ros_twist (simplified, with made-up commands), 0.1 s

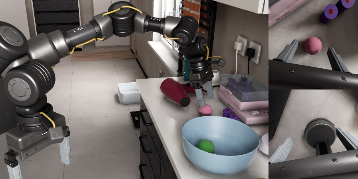R 456 20 140, 0 0 -100, 0 -100 0, 110. L 538 708 68, 32 0 -95, 0 -100 0, 74. Camera 912 -280 552, -54 74 -40, 81 59 0

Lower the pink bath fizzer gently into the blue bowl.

right_twist: {linear: {x: 0.000, y: 0.000, z: 0.000}, angular: {x: 0.00, y: 0.00, z: 0.00}}
right_gripper: {position: 0.110}
left_twist: {linear: {x: -0.004, y: -0.006, z: -0.089}, angular: {x: 0.00, y: 0.00, z: 0.00}}
left_gripper: {position: 0.074}
